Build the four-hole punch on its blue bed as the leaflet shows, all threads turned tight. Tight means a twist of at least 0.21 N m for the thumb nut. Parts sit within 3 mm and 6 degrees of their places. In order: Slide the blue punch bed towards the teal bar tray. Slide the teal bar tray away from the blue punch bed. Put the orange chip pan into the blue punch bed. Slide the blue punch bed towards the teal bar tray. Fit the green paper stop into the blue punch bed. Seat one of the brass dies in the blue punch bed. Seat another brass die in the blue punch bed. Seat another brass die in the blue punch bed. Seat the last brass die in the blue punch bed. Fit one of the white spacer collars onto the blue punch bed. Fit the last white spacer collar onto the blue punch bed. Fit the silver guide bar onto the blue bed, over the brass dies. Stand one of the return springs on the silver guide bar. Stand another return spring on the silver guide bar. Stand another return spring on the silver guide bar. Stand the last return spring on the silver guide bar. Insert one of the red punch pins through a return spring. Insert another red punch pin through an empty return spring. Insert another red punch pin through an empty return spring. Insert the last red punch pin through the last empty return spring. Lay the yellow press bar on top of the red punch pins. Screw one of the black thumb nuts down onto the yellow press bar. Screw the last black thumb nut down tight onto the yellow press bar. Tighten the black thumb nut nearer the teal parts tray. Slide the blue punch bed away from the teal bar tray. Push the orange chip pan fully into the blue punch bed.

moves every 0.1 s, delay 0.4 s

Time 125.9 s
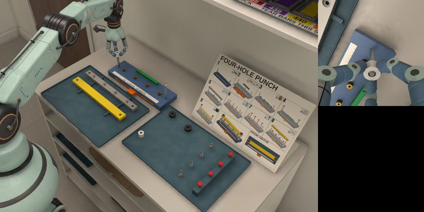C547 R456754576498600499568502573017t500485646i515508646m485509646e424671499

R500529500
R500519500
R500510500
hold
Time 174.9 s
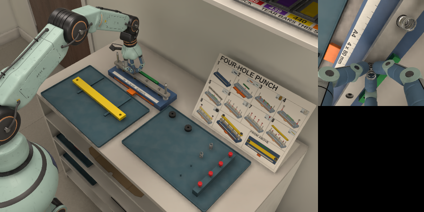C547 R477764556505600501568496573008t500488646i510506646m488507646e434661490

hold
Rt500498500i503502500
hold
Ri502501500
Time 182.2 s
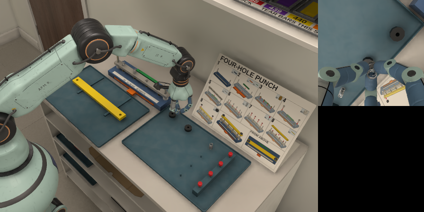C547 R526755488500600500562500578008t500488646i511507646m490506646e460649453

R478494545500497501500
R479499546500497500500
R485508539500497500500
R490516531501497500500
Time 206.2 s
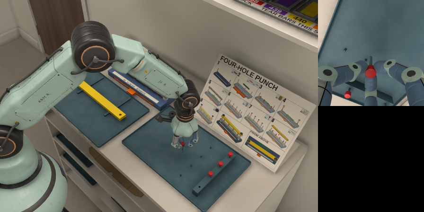C547 R527755448500600500569500573010t500486646i511507646m489506646e464633431

R478494549
R479494549
R478495549
R478496550
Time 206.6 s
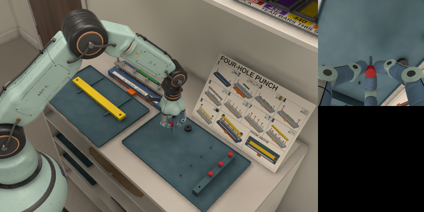C547 R517752470500600500569500573010t500486646i511507646m489506646e458632441

R478496549
R478496549
R479496548
R478496549
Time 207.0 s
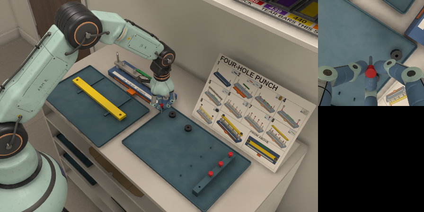C547 R508749489500600500569500573010t500486646i511507646m489506646e453632449

R478496550
R478496550
R478495549i486490491m515491491
R478495548
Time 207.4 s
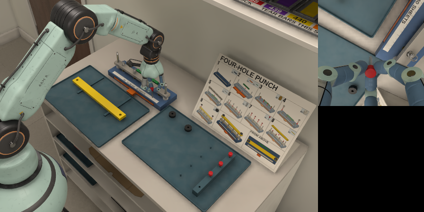C547 R497747513500600500569501573010t500486646i511507646m489506646e447638461

R478495549
R479497547
R481499542
R488506527
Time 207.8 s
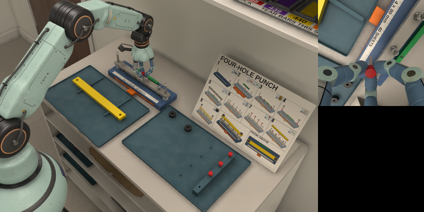C547 R488746532500600499569501573010t500486646i511506646m489506646e443643470

R495512513
R499509504
R500503501501500499500
hold
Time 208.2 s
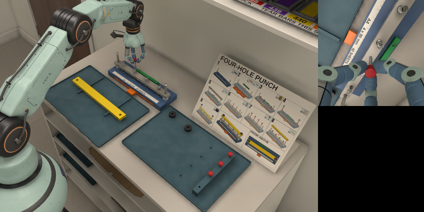C547 R478744554500600499568501573010t500486646i512506646m490506646e439659482

hold
R501503500501500502500i485492491m514490491
R503507500501500503500
R503512500
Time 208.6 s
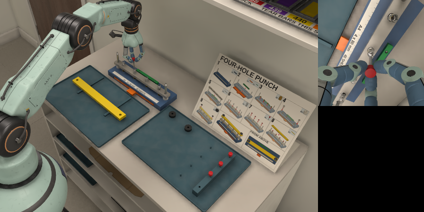C547 R477748556500600500568500573010t500486646i512506646m490506646e438660482

R501515500
R500515500
R500515500
R500509500
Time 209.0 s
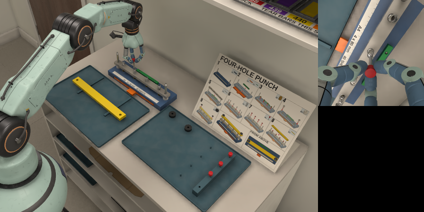C547 R478749556498600501568501573010t500486646i511506646m489506646e439661482

R500503500
hold
hold
hold
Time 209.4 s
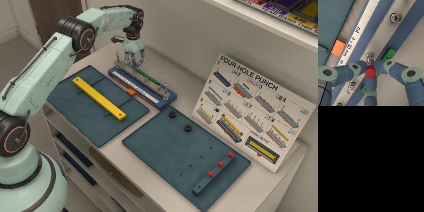C547 R478756556498600501568501573010t500486646i511506646m489506646e440665483

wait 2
R500501500
R500503500
R500505500
R500506500
R500506500
R500506500
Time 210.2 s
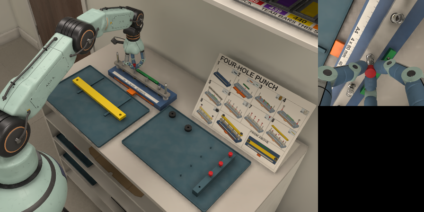C547 R478757556498600501568501573010t500486646i511506646m489506646e440666483

R500506500
R500504500
hold
hold
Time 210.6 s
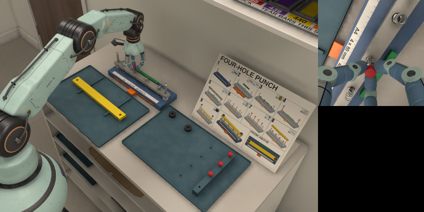C547 R478759556498600501568501573010t500486646i511506646m489506646e440667484

Rt500509495i490493494m510494494
Rt500503499i497498499m503498499
Rt500499500i501501500m499501500
Rt500497500i503502500m497501500
